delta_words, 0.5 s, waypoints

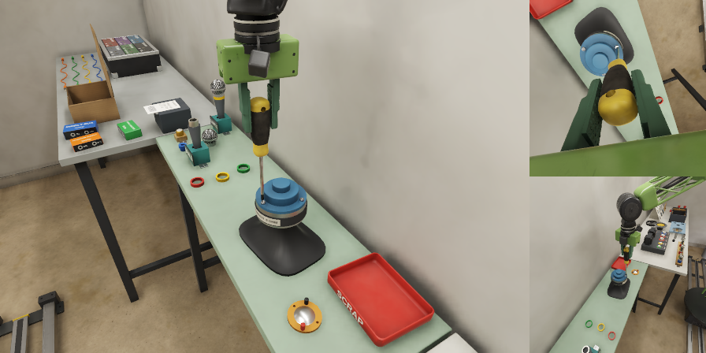R -13 245 497, 0 100 -1, -96 0 -30, 33. Base. Camera 530, -1 57 82, 100 2 0

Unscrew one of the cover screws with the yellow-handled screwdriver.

R right 0 cw 46 close 33 B500500500
